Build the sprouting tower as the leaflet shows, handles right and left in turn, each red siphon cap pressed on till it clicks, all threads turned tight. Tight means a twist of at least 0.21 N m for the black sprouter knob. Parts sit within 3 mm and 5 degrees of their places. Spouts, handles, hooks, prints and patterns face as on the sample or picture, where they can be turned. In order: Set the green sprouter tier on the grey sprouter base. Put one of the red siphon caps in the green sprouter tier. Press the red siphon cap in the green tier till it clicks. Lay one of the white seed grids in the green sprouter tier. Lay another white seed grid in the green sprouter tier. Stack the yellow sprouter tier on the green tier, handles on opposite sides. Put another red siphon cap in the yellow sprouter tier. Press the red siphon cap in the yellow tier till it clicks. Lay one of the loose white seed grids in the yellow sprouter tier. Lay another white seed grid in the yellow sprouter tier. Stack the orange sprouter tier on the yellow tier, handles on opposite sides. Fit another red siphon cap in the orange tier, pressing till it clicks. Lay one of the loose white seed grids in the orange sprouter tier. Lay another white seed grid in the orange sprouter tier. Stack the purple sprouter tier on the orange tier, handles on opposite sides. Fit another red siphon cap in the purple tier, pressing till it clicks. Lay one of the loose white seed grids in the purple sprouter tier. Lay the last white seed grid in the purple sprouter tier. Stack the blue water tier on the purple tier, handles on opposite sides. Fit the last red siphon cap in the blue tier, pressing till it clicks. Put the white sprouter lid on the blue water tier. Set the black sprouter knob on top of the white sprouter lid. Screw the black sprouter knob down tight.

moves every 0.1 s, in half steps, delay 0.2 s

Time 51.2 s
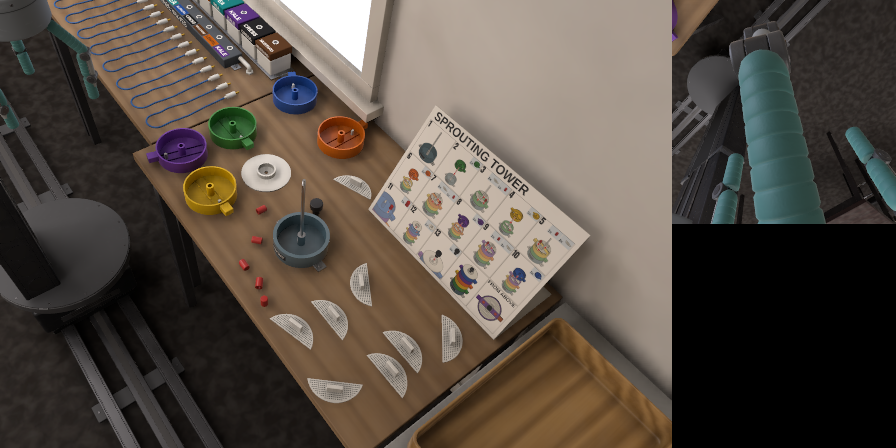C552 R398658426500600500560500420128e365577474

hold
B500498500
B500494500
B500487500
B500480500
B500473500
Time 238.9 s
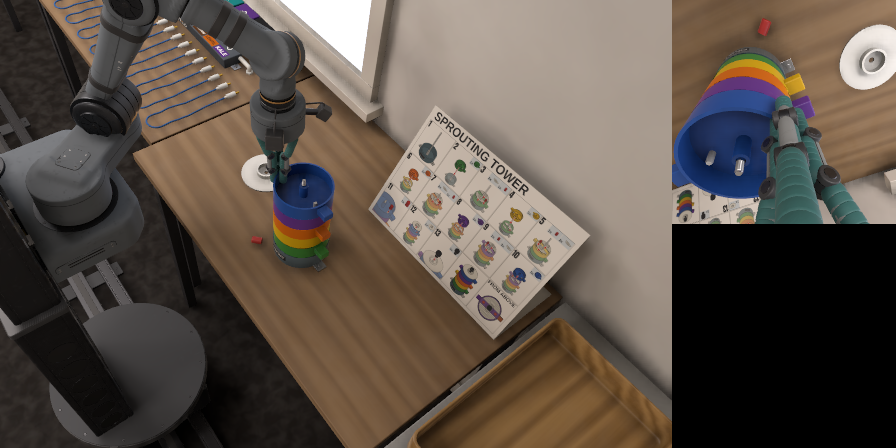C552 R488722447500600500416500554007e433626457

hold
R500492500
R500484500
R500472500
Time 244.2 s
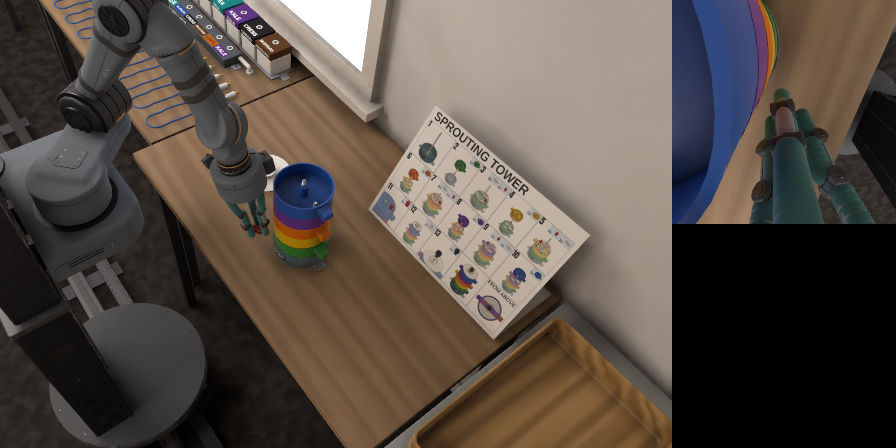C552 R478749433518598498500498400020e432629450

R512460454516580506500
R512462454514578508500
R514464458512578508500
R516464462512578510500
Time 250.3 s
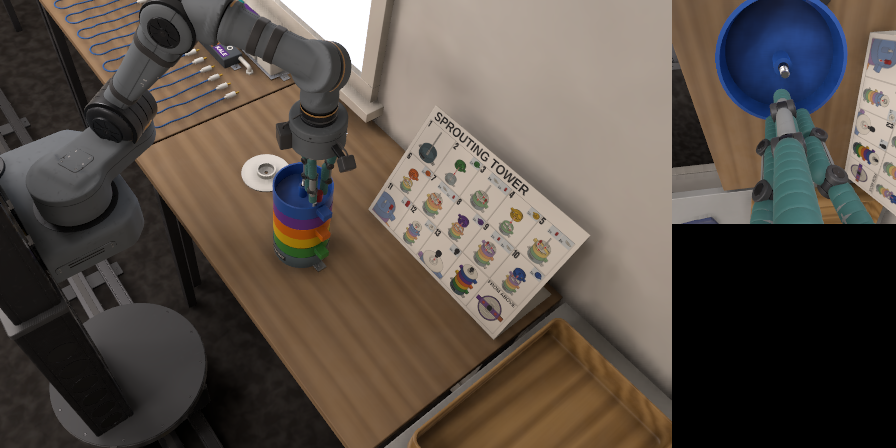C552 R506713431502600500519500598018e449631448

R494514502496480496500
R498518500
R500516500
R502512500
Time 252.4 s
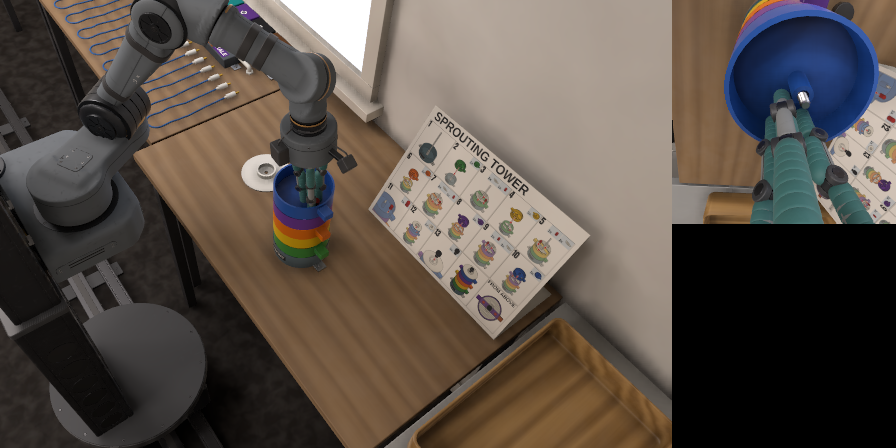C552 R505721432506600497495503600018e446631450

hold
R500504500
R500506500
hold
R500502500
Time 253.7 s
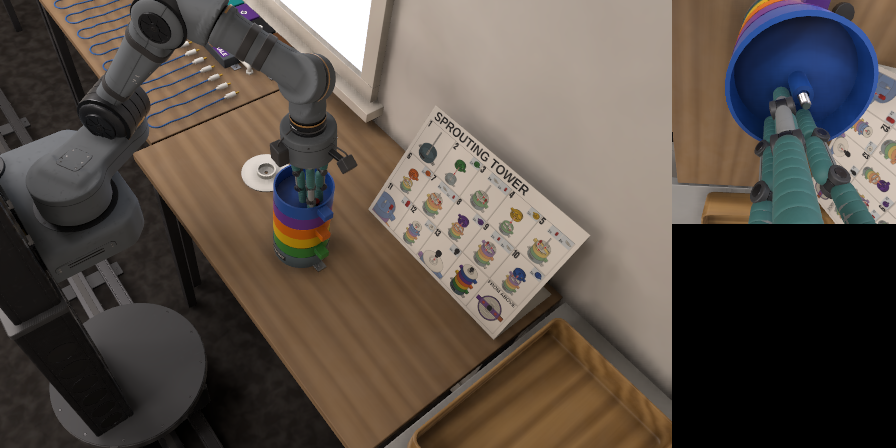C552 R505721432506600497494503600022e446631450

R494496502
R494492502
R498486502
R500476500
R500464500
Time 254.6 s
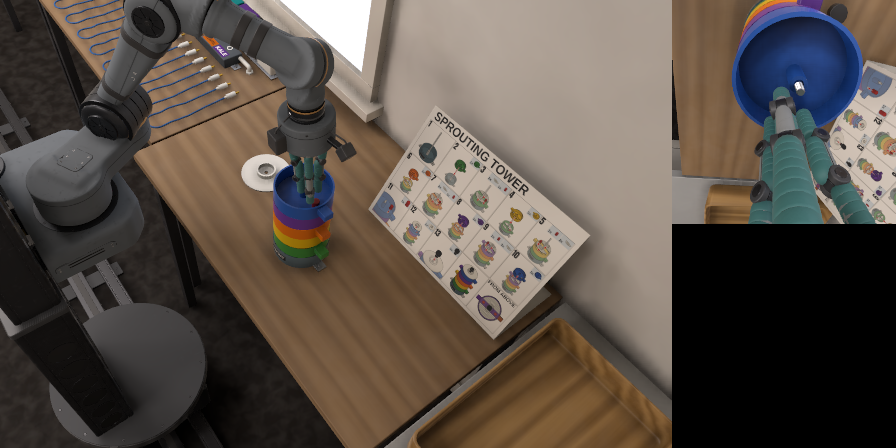C552 R504713432506600497494503600023e443629451

R488486578498444504500
R483506596498428504500
R479526600498424504500
R475540596498426504500
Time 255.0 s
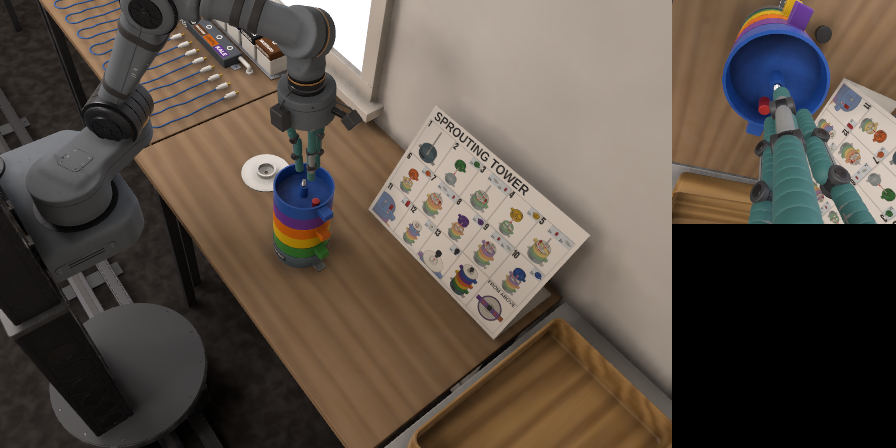C552 R503706442505600498470504595023e441627454

R472554586498432504500
R468564576500436504500
R466572570500440504500
R466576564500446502500
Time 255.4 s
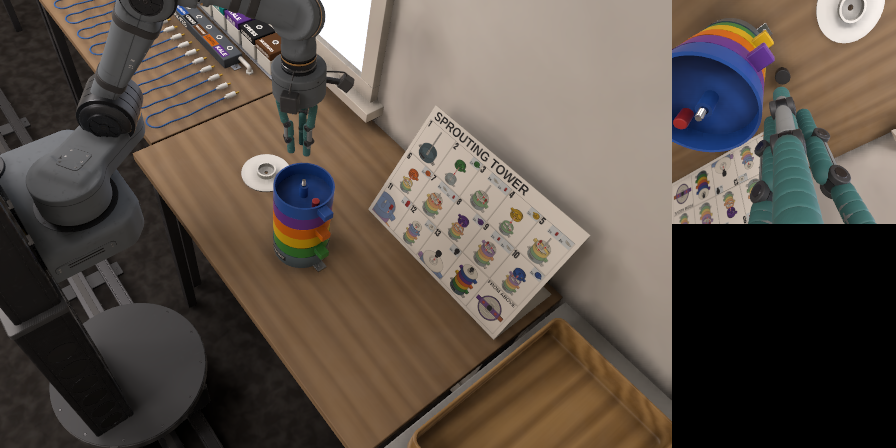C552 R498714462503600498424504565023e437628463

R464580558502450502500e494522530
R462582554502452502500e498524530
R462582548502454500500
R464584546502456500500
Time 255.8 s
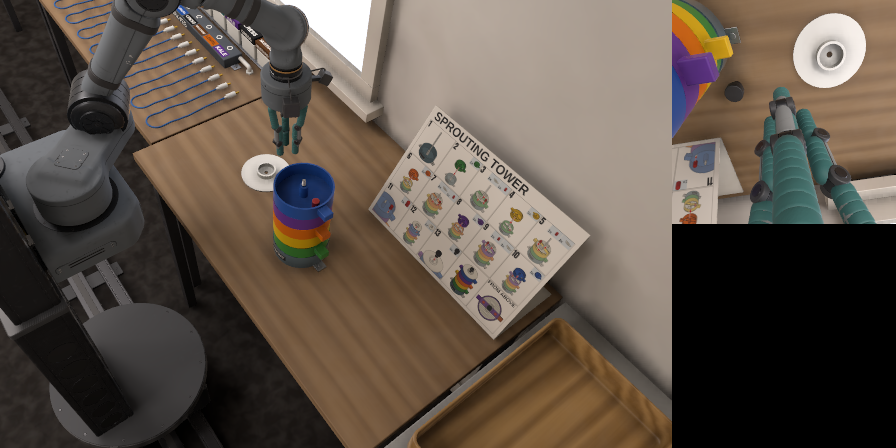C552 R490731477501600499404501528023e436631469

R464584544500458502500
R466578542500460502500
R474560534502468500500
R482540522502480500500
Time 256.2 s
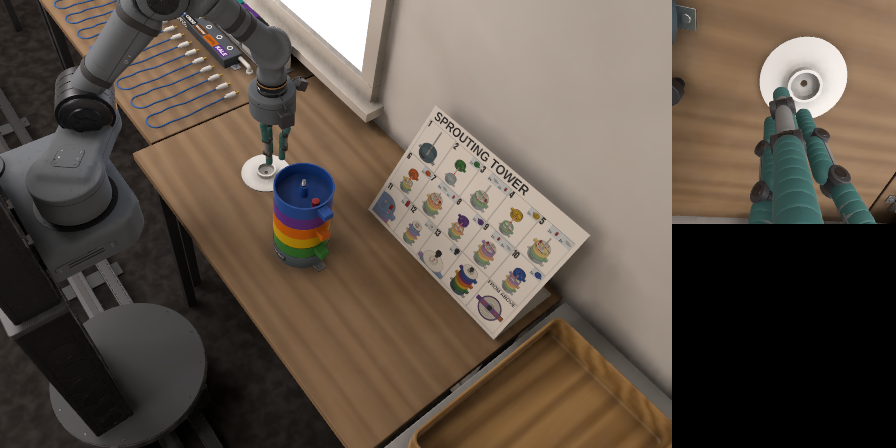C552 R482749487500600499400500495023e438636476

R490520510502490500500
hold
hold
hold
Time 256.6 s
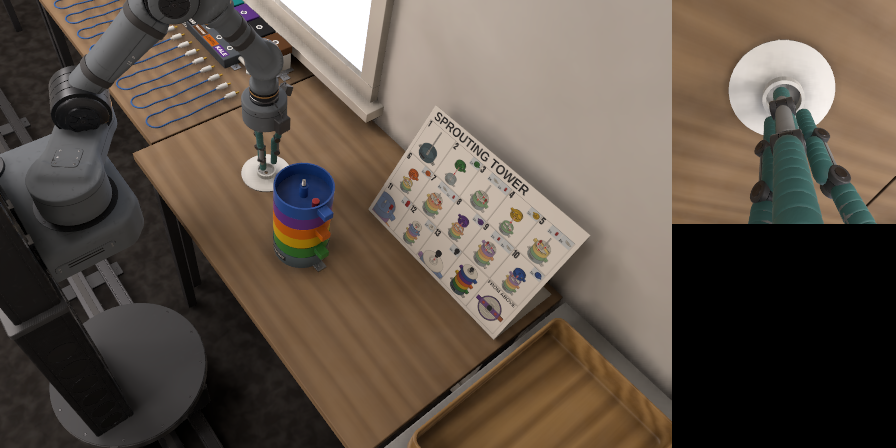C552 R478759492499600500403499478023e440641480

hold
R502500500500500500538
hold
R500500500
hold
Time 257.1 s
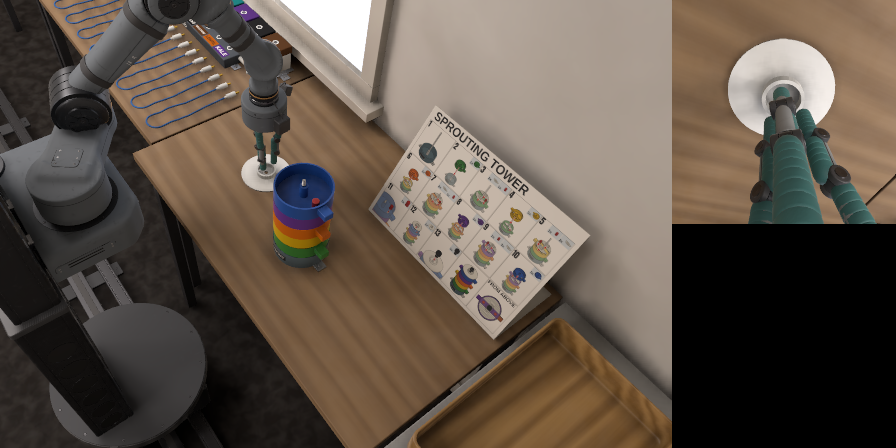C552 R478759492500600500403500478023e440641480

hold
hold
hold
hold
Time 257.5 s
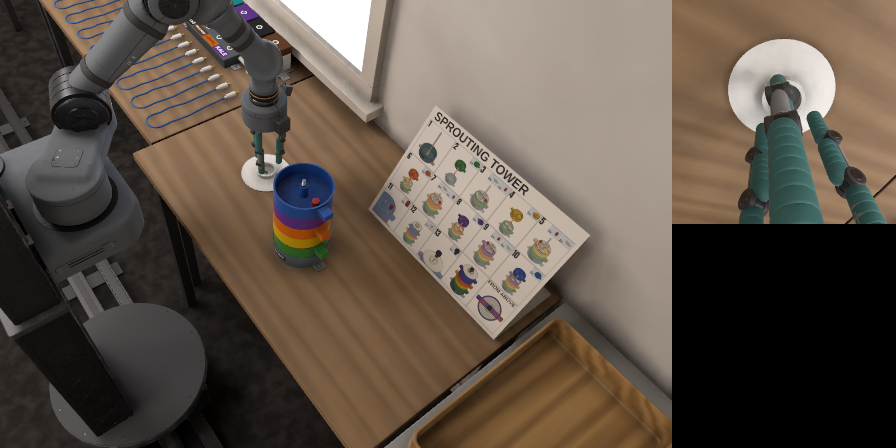C552 R478759492500600500403500478051e440641480

R500502500
R500516500
R500532500
R500536500
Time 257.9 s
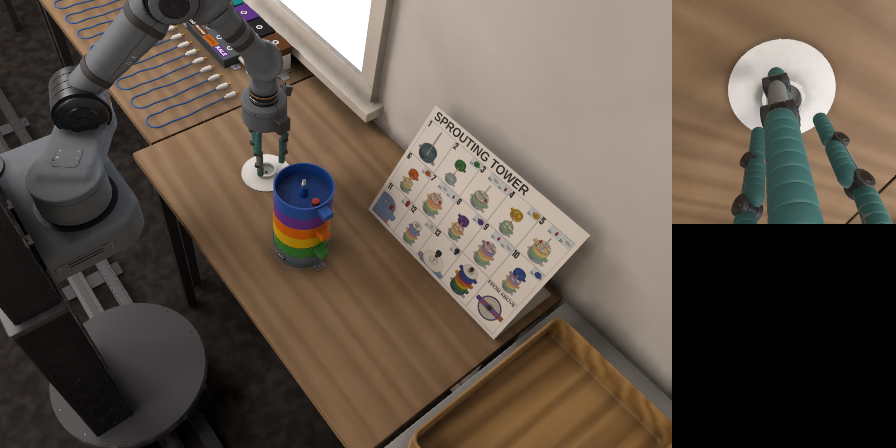C552 R478759492500600500403500477060e440641480

R500530500
R498516500
R500504500
hold
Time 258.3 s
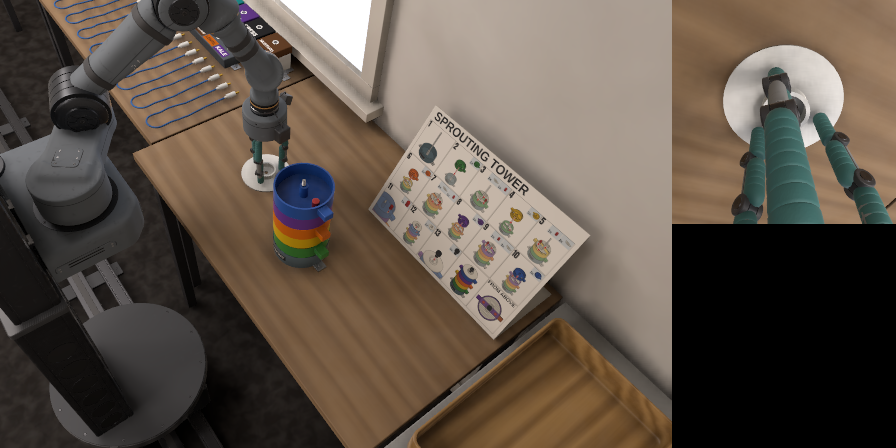C552 R478766492499600500403499478061e443645481

hold
R500500500500500500482
hold
hold
hold
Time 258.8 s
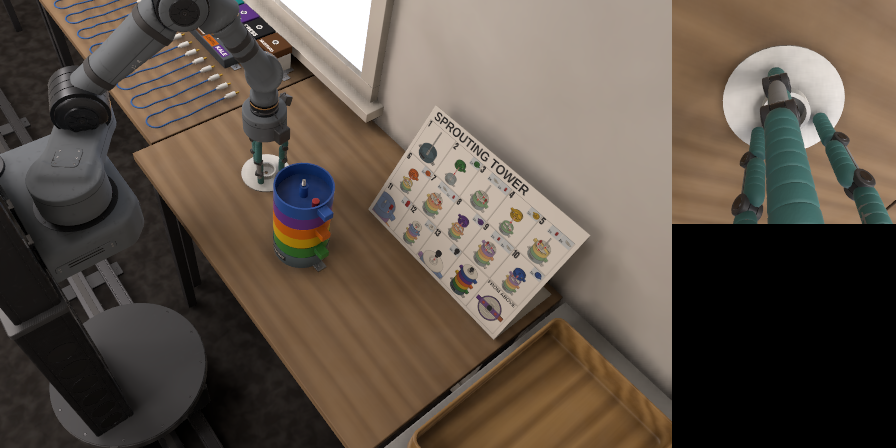C552 R478766492500600500403500478059e444645481

hold
R500500500500500500492
hold
hold
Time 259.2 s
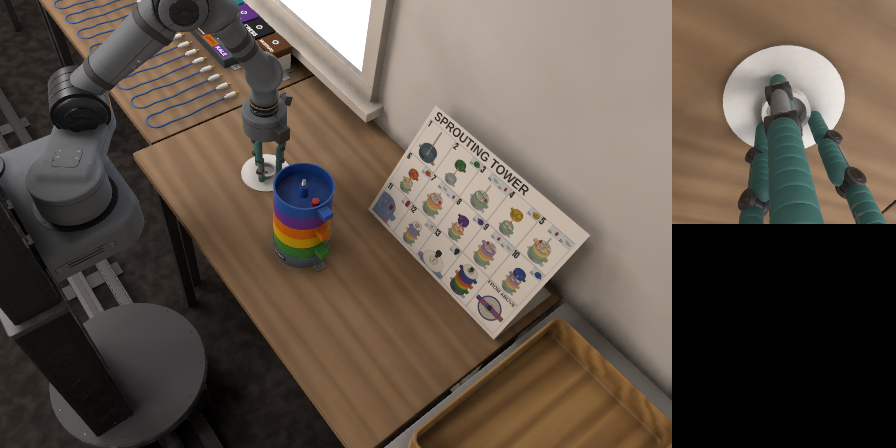C552 R478766492500600500403500478047e444645481

R500496500500500500504
R500488500
R500474500
R500460500
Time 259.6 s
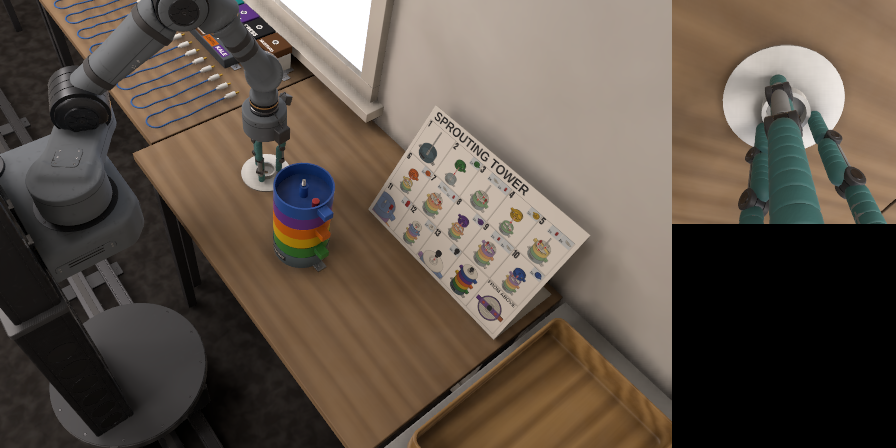C552 R478765492500600500403500478046e443645481

R500448496
R504438490
R508426482498498500500
R512414474500496500500
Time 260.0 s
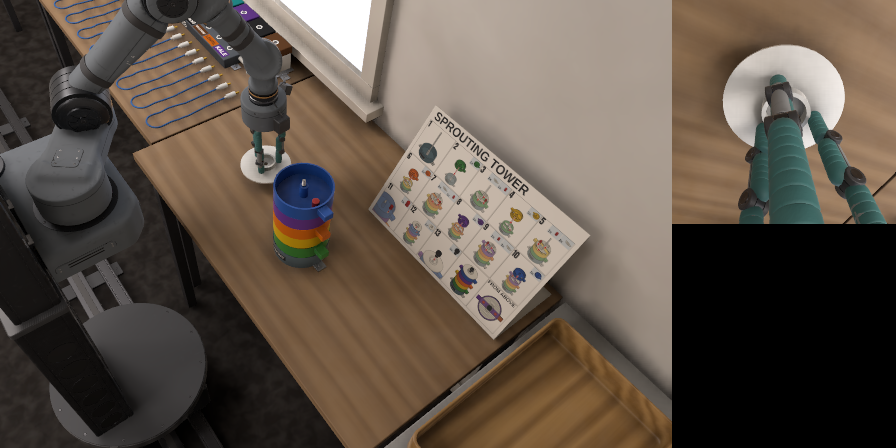C552 R478756491500600500403500478046e440640479

R514408466500496502500
R518406460500496502500
R520408458498496502500
R520410456498496502500
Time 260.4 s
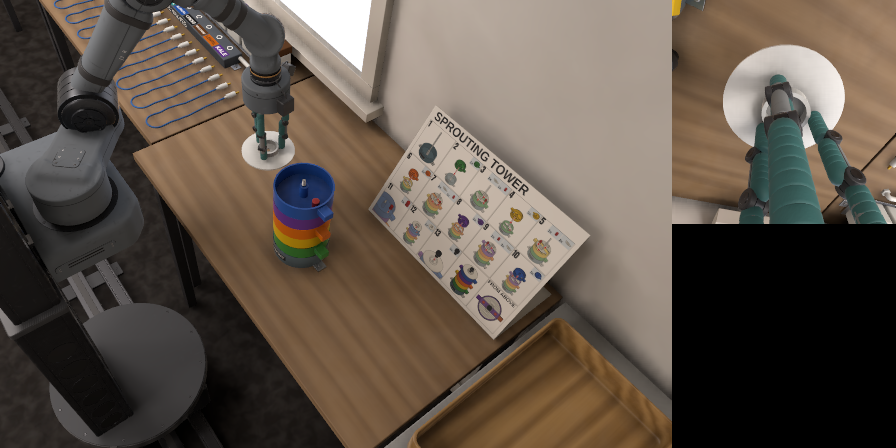C552 R480737485500600500403500475046e433631474

R522414452500494500500
R524418446500494500500
R528428436500494502500
R534442426500492502500
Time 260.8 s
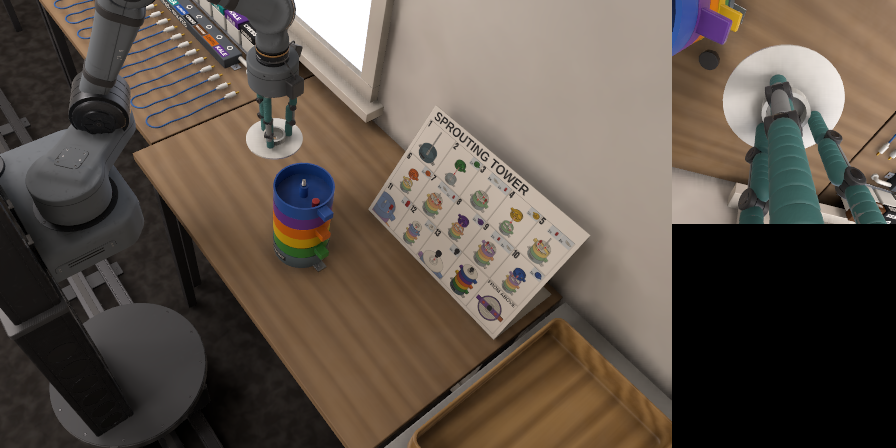C552 R485718476501600500404501471046e429626468

R538458416500490502500
R541474410498490500500
R541492408498490500500
R541504410500490500500
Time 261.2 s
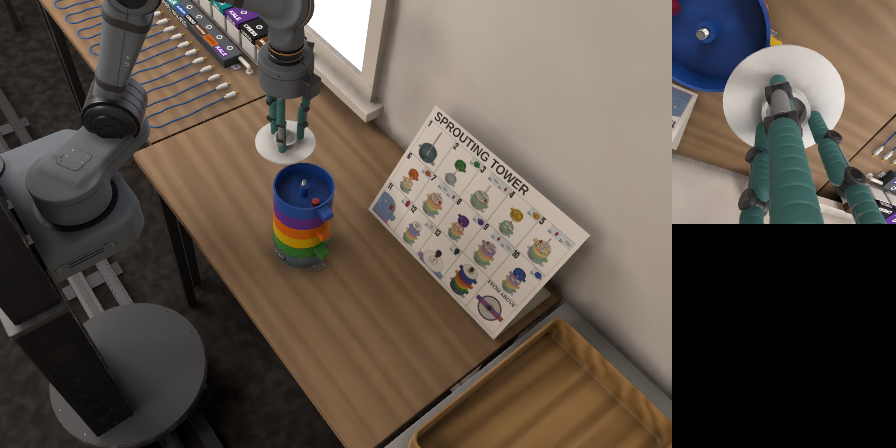C552 R492706459500600500406500465046e433624461

R536508422500492500500
R526506442498494500500
R514502466498496498500
hold
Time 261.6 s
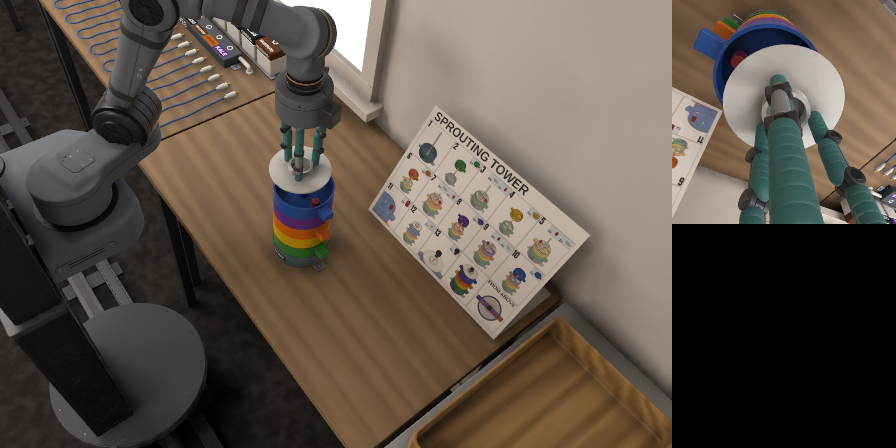C552 R500707441499600501409499459046e442625452

R500500498
hold
hold
hold
